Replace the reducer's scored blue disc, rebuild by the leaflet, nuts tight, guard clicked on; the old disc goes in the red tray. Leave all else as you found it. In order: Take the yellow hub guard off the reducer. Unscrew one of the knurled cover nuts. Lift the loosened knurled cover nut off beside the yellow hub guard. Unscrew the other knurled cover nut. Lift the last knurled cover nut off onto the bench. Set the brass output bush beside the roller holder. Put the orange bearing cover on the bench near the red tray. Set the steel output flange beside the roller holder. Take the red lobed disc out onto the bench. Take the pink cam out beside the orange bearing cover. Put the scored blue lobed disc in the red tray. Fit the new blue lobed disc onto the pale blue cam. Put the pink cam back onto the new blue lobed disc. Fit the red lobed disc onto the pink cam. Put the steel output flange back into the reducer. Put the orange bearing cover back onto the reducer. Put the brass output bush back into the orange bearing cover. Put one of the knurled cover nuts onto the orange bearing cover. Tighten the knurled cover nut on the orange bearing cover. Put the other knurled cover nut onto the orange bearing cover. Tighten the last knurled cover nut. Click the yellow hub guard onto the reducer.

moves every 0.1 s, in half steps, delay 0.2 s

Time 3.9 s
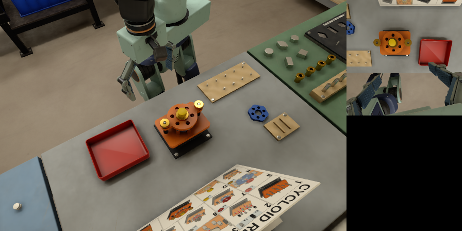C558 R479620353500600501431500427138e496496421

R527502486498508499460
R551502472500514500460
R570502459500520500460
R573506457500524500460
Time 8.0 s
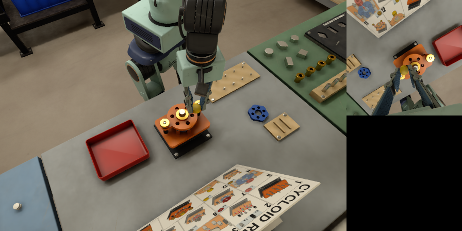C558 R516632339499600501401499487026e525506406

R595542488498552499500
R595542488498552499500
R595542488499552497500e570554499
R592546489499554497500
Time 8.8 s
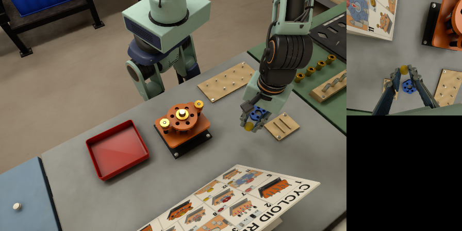C558 R554651334499600501420499560026e553527404

R504540498498522499500
R500524500499510497500
R498516499
R498510499
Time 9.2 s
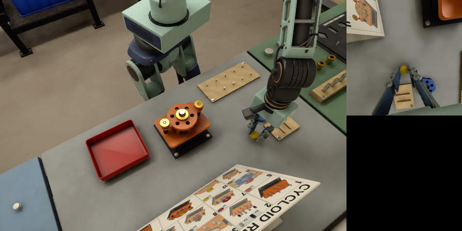C558 R560663334499600500440499580026e560537402

hold
hold
R500502500500500500516
hold
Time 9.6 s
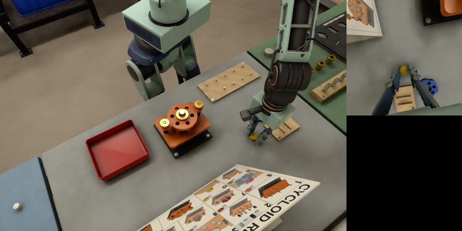C558 R560665334500600500441500581026e560538400

hold
hold
hold
hold
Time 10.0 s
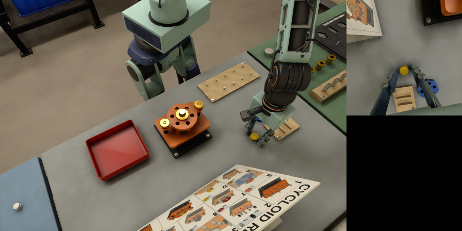C558 R560666334500600500441500581042e560538400

R500494500
R499484502
R499476502499504502500
R500474500501512503500
R497464501502528501500e505494519
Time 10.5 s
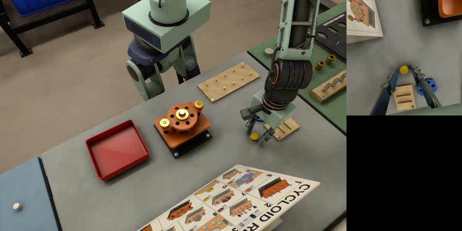C558 R560663334500600500441500581042e559537401

R492450502501550498500
R479440509500568500500
R461438512500580500500
R445446519500586500500e494476534
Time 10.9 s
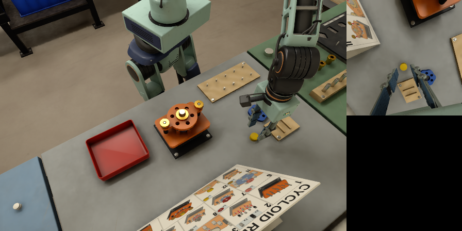C558 R559654334500600500467500594042e560534406

R430456524502586501500e496482530
R423460525502586501500e495484525
R420460526502586501500e496486523
R419460527502588501500e497488521
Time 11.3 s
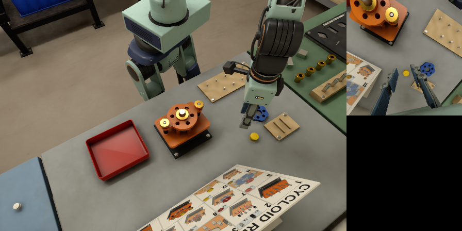C558 R546642339500600500531500595042e558528413

R419460527502588501500e499492518
R422462527502586501500e501498514
R422464527502584501500e504502509
R431476523502582501500e512512500
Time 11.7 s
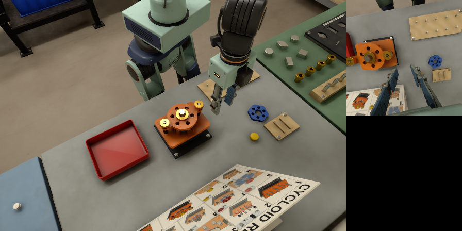C558 R528633344500600500584500554042e557525418

R447498516502578501500e519524488
R467518509502564501500
R486528504501546503500
R496530502501526503500
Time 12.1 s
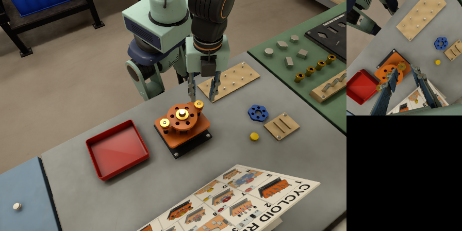C558 R515629349501600500600499496042e558527419

R499530502502510501500
R500526500
R501520498
R500512500498500499460
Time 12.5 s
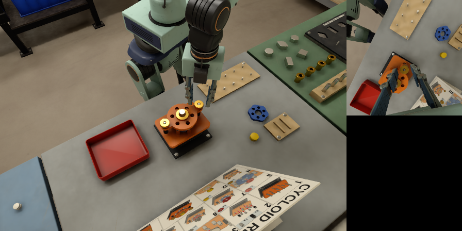C558 R513636349500600501598500479042e561532415

R500508500500500500460
R500502500500498500460
R500500500500498500464
hold
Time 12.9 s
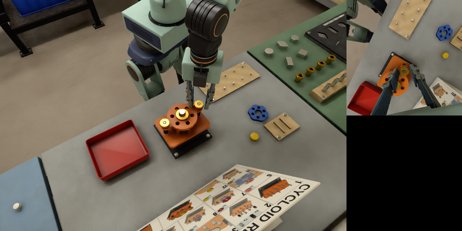C558 R514639349500600501598500479031e562533414

hold
hold
hold
R500500500500458500500
R500500500500414500500e476468502
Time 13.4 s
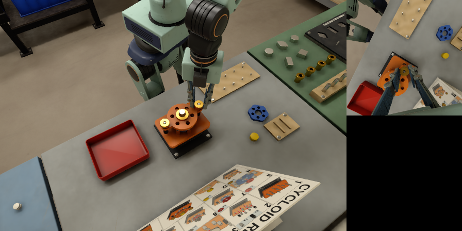C558 R513639349500600500598500479027e562533414

R501500498499400502500
R503500499499398502500
R503498499498396499500
R503498499498396499500e458458497
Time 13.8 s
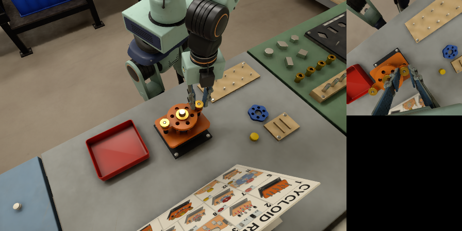C558 R513639349499600501595500530027e557527414

R503498499500398500500
R503498499500398500500
R502498501500398500500
R502498501499398497500
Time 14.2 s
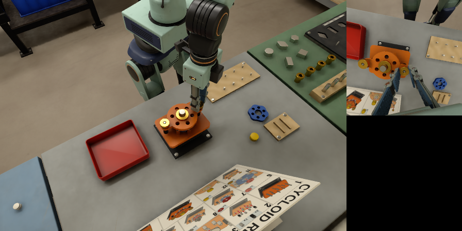C558 R513639349499600500546500589027e548518413

R502498501501398498500
R503498502501398498500e455474495
R503498502500398500500
R503498502500398500500
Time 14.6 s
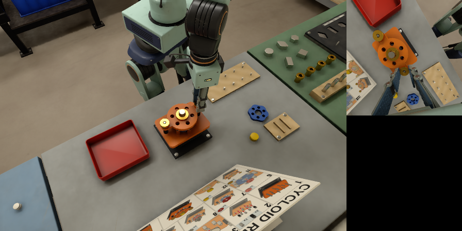C558 R513639349499600500470500595027e537511411

R501498503501398498500
R501498503503398499500
R501498503502398501500
R501498503500398500500
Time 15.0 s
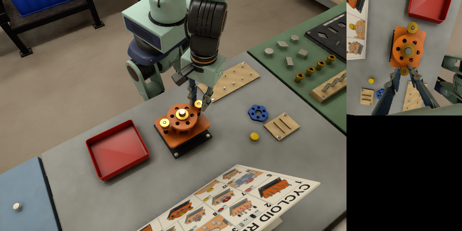C558 R513639349499600499411500546027e527506410

R501498503500398500500
R501498503502398501500e474494497
R499498502502398501500
R499498502499398502500
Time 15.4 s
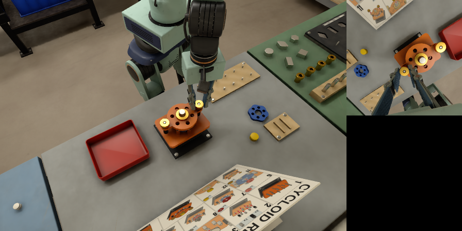C558 R514639349500600500408500461027e518503408

R499498502499398502500
R499498502499398502500
R497498501499398502500
R497498501499398502500
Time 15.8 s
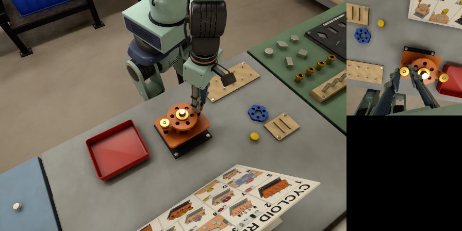C558 R514639349500600500453500412027e513502407

R497498501499398502500
R497498501499398502500
R497498501499400502500e488496500
R497496498499406502500
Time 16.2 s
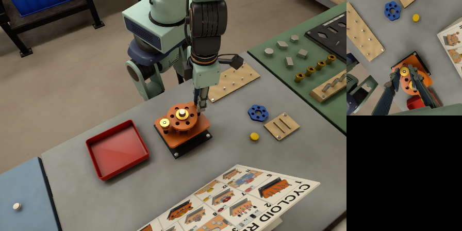C558 R514639349500600500530500404027e508501406

R497498498499440502500
hold
R498498499500498500500
hold
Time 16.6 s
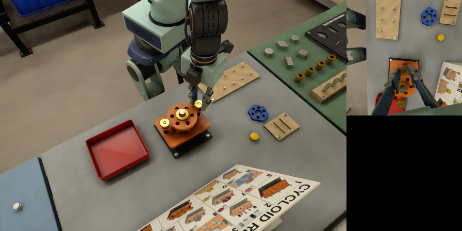C558 R514638349500600500581500441027e506501405

hold
R498498499500510500511
R498498499500524500500
R498498499500554500500
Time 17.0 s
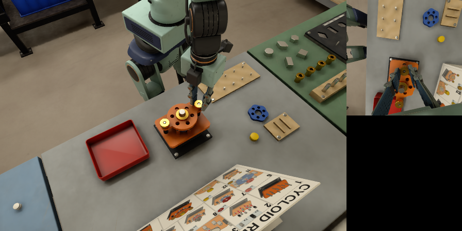C558 R514638349500600500581500442027e506501405

R500498500500586500500
R500500500500598500500
R500502500500600500500
R500502500500602500500
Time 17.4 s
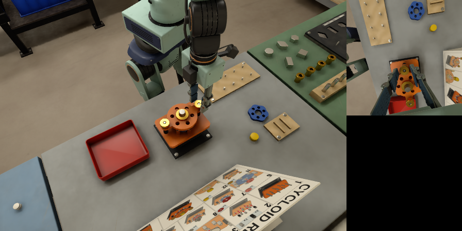C558 R514638349500600500552500415038e507501406

R500500500500598500500e527504506
R500500500501598498500
R502500501501602498500
R500500500500600500500
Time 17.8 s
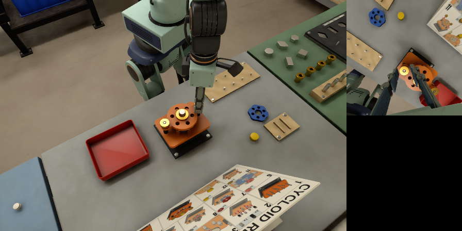C558 R513638349499600500479500402038e512501407

R500500500500598500500
R500500500500600500500e531508506
R500500500500602500500
R502500501500602500500
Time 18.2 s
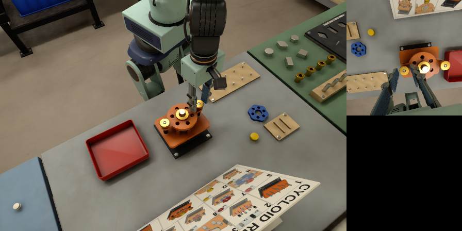C558 R514638349500600500417500445038e516502408

R500500500501600498500
R500500500501600498500e538514506
R500500500500600500500
R502502501500600500500
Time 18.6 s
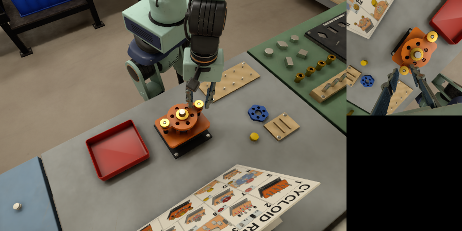C558 R514638349500600500402500519038e523504409

R500502500500598500500
R500500500500600500500
R500500500500600500500e549526507
R500500500500600500500
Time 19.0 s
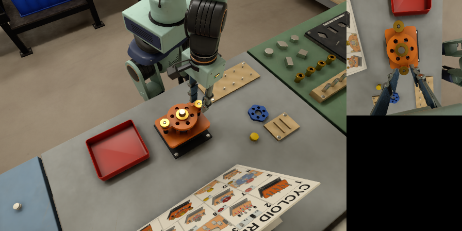C558 R513638349500600500443500582038e533508411

R500500500500598500500
R500500500501600498500e548536505
R500502500501602498500
R500502500500598500500
